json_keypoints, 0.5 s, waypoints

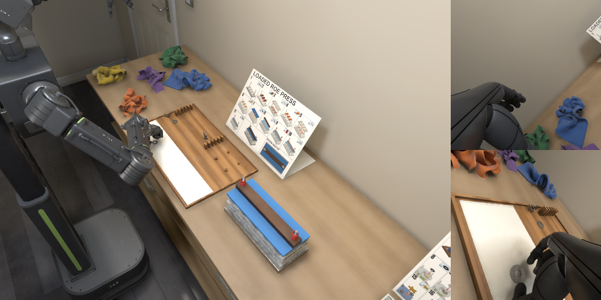R 415 -54 25, 0 0 -100, 86 51 0, 18, tips 14 18 90, 14 60 91, 5 37 62, -8 34 55, -18 33 50. L 512 347 452, 20 -2 -98, -98 9 -20, 81, tips 13 10 103, 18 -89 104, 3 -90 105, -11 -90 102, -24 -88 86. Base. Camera 78 -1148 1082, 39 58 -71, 83 -55 0
{"right": {"points": [414.3, -54.2, 144.7, 398.2, -63.8, 24.6, 431.2, -44.4, 24.7], "thumb": [13.5, 17.5, 89.9], "index": [13.9, 60.3, 91.0], "middle": [4.9, 36.7, 61.9], "ring": [-8.3, 34.0, 54.9], "little": [-17.8, 32.7, 49.7]}, "left": {"points": [488.2, 349.5, 569.5, 462.6, 351.4, 441.9, 560.8, 341.9, 461.7], "thumb": [12.6, 10.3, 103.3], "index": [17.7, -89.0, 104.2], "middle": [3.3, -89.5, 105.2], "ring": [-10.5, -90.1, 102.1], "little": [-23.7, -87.9, 85.7]}, "base": [0.0, 0.0, 0.000]}

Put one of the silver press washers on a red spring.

{"right": {"points": [413.3, -54.7, 131.5, 396.1, -64.9, 11.4, 431.4, -44.2, 11.6], "thumb": [13.5, 16.3, 90.4], "index": [13.8, 61.9, 91.2], "middle": [5.1, 37.4, 62.5], "ring": [-8.3, 34.0, 55.9], "little": [-18.0, 32.8, 50.0]}, "base": [0.0, 0.1, 0.000]}
